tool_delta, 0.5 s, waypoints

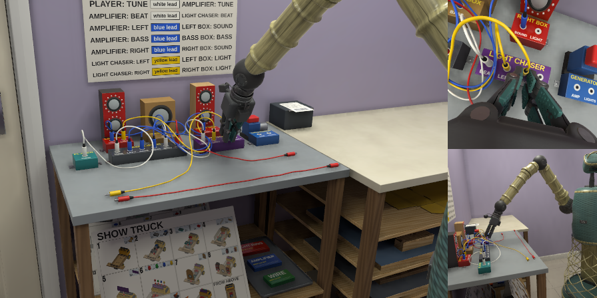R 24 448 1376, -22 88 43, 91 2 42, 11. Base. Camera 503, 1 34 94, 100 -3 0

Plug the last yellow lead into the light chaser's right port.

R500500499500500500513 B500500500
